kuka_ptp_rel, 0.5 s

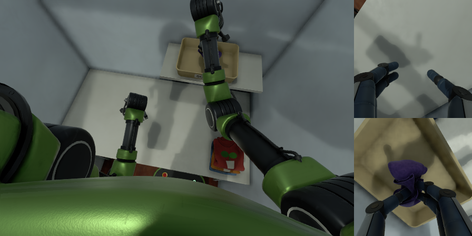R joints -25 43 84 -35 -99 -136, 675 -17 433, 4 0 -100, -83 56 -3, 4, tips 0 -11 142, 12 11 146, -12 9 146. L joints 3 -14 117 -26 -72 -139, 422 283 171, 0 0 -100, 74 67 0, 56, tips 0 37 146, 12 -36 147, -12 -36 147. Torso joints 765. Base. Camera 92 12 967, 39 7 -92, 19 -98 0

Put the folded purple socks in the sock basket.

R: PTP_REL {A1 0.41, A2 -1.76, A3 -4.36, A4 0.94, A5 3.99, A6 3.09}
R: GRIP(0.0)
L: GRIP(56.1)
